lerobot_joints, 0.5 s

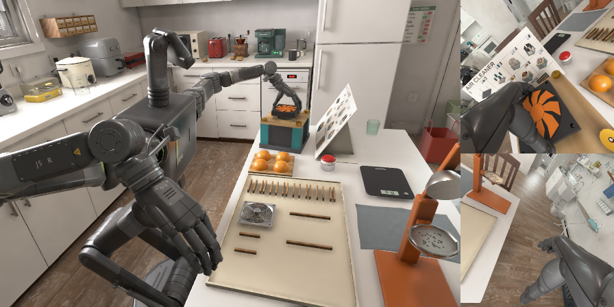R joints 71 125 -37 131 101 -73 37, 274 -455 1068, 0 0 -100, 94 -35 0, 96, tips 15 -12 123, 21 106 124, 4 106 125, -13 107 122, -28 104 102. L joints 92 93 -78 74 111 -69 -36, 413 623 941, -2 -4 -100, -97 25 1, 96, tips 15 19 120, 21 -113 121, 4 -111 124, -12 -111 120, -28 -103 103. Torso joints 218. Base. Camera 444 -799 1452, -21 86 -47, 98 20 -6
{"right_j1.pos": 71.0, "right_j2.pos": 125.5, "right_j3.pos": -37.1, "right_j4.pos": 130.7, "right_j5.pos": 100.6, "right_j6.pos": -72.9, "right_j7.pos": 36.8, "right_grip.pos": 100, "right_thumb_x.pos": 15.0, "right_thumb_y.pos": -12.0, "right_thumb_z.pos": 123.1, "right_index_x.pos": 21.1, "right_index_y.pos": 105.6, "right_index_z.pos": 124.2, "right_middle_x.pos": 4.0, "right_middle_y.pos": 106.3, "right_middle_z.pos": 125.3, "right_ring_x.pos": -12.5, "right_ring_y.pos": 106.7, "right_ring_z.pos": 121.6, "right_little_x.pos": -28.1, "right_little_y.pos": 104.4, "right_little_z.pos": 102.2, "left_j1.pos": 92.2, "left_j2.pos": 93.0, "left_j3.pos": -77.7, "left_j4.pos": 73.6, "left_j5.pos": 110.6, "left_j6.pos": -69.0, "left_j7.pos": -36.1, "left_grip.pos": 100, "left_thumb_x.pos": 15.3, "left_thumb_y.pos": 19.3, "left_thumb_z.pos": 119.5, "left_index_x.pos": 21.0, "left_index_y.pos": -112.6, "left_index_z.pos": 120.5, "left_middle_x.pos": 4.0, "left_middle_y.pos": -111.1, "left_middle_z.pos": 123.7, "left_ring_x.pos": -12.2, "left_ring_y.pos": -110.7, "left_ring_z.pos": 120.1, "left_little_x.pos": -28.5, "left_little_y.pos": -103.4, "left_little_z.pos": 102.6, "t1.pos": 218.3, "forward.pos": 0.0, "left.pos": 0.0, "turn_left.pos": 0.0}

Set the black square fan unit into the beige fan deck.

{"right_j1.pos": 71.0, "right_j2.pos": 125.5, "right_j3.pos": -37.1, "right_j4.pos": 130.7, "right_j5.pos": 100.6, "right_j6.pos": -72.9, "right_j7.pos": 36.8, "right_grip.pos": 100, "right_thumb_x.pos": 14.9, "right_thumb_y.pos": -12.0, "right_thumb_z.pos": 123.1, "right_index_x.pos": 21.1, "right_index_y.pos": 105.6, "right_index_z.pos": 124.3, "right_middle_x.pos": 3.9, "right_middle_y.pos": 106.3, "right_middle_z.pos": 125.3, "right_ring_x.pos": -12.6, "right_ring_y.pos": 106.7, "right_ring_z.pos": 121.6, "right_little_x.pos": -28.1, "right_little_y.pos": 104.3, "right_little_z.pos": 102.2, "left_j1.pos": 90.8, "left_j2.pos": 93.3, "left_j3.pos": -78.9, "left_j4.pos": 74.0, "left_j5.pos": 111.8, "left_j6.pos": -66.6, "left_j7.pos": -37.0, "left_grip.pos": 100, "left_thumb_x.pos": 11.4, "left_thumb_y.pos": 5.1, "left_thumb_z.pos": 122.6, "left_index_x.pos": 20.0, "left_index_y.pos": -97.6, "left_index_z.pos": 124.5, "left_middle_x.pos": 4.6, "left_middle_y.pos": -100.3, "left_middle_z.pos": 125.7, "left_ring_x.pos": -11.2, "left_ring_y.pos": -99.7, "left_ring_z.pos": 123.1, "left_little_x.pos": -28.5, "left_little_y.pos": -104.0, "left_little_z.pos": 102.5, "t1.pos": 218.3, "forward.pos": 0.0, "left.pos": 0.0, "turn_left.pos": 0.0}
